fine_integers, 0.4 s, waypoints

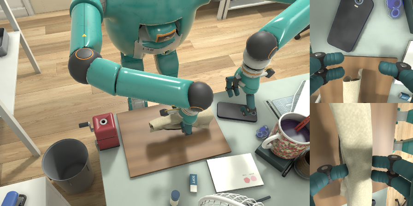R 484 -18 65, -38 0 -92, -92 -2 38, 28, tips 0 -25 130, 12 20 131, -12 20 131. L 509 164 116, 0 0 -100, 100 1 0, 46, tips 0 32 130, 12 -31 130, -12 -31 130. Base. Camera 931 -219 767, -59 15 -79, 25 97 0
48445,-1790,6455,20268,-19831,-4001,2783,0,-2538,12981,1152,1951,13068,-1151,1959,13087,50933,16360,11642,-22032,-22339,-27,4590,0,3218,12979,1152,-3091,13047,-1152,-3075,13015,0,0,0

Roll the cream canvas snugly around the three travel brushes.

46635,-1787,6876,19245,-18859,-5351,1308,0,-2076,12800,1152,1671,12957,-1151,1602,12964,50934,16357,11644,-22033,-22337,-23,4578,0,3195,12970,1151,-3100,13038,-1152,-3084,13005,2,0,0
